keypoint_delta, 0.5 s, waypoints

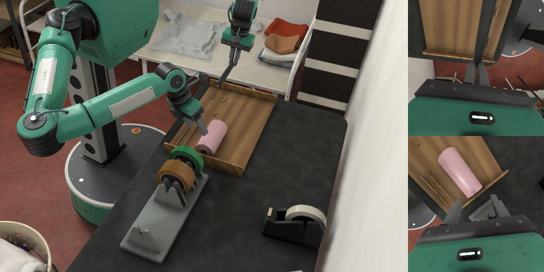R 0 841 964, 38 93 5, 62 -22 -75, 66. L 132 812 1306, -9 99 4, -92 -10 38, 7. Camera 992, 2 67 74, 100 -3 0

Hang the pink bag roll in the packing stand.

R528525538479505494516496541 L501500500505500498493499503
